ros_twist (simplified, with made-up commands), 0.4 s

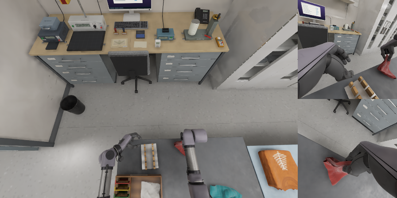R 278 -265 895, -51 6 -86, 85 -11 -52, 1, tips 14 36 125, 21 52 126, 5 52 125, -12 42 58, -28 40 52. L 279 64 947, -7 -74 -67, -98 17 -9, 29, tips 15 -25 124, 22 -69 125, 5 -68 125, -11 -40 66, -27 -38 60. Base. Camera 220 -2 1776, 41 -1 -91, -3 -100 0

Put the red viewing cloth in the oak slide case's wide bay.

right_twist: {linear: {x: -0.044, y: -0.002, z: 0.063}, angular: {x: -0.03, y: -0.18, z: -0.08}}
right_gripper: {position: 0.000}
right_thumb: {thumb_x: 0.000, thumb_y: 0.005, thumb_z: -0.002}
right_index: {index_x: 0.000, index_y: -0.003, index_z: 0.000}
right_middle: {middle_x: 0.000, middle_y: -0.003, middle_z: 0.000}
right_ring: {ring_x: 0.000, ring_y: 0.002, ring_z: -0.005}
right_little: {little_x: 0.000, little_y: 0.002, little_z: -0.003}
left_twist: {linear: {x: 0.000, y: 0.000, z: 0.000}, angular: {x: 0.00, y: 0.00, z: 0.00}}
left_gripper: {position: 0.029}
left_thumb: {thumb_x: 0.000, thumb_y: 0.000, thumb_z: 0.000}
left_index: {index_x: 0.000, index_y: 0.000, index_z: 0.000}
left_middle: {middle_x: 0.000, middle_y: 0.000, middle_z: 0.000}
left_ring: {ring_x: 0.000, ring_y: 0.000, ring_z: 0.000}
left_little: {little_x: 0.000, little_y: 0.000, little_z: 0.000}
cmd_vel: {linear: {x: 0.000, y: 0.000}, angular: {z: 0.000}}
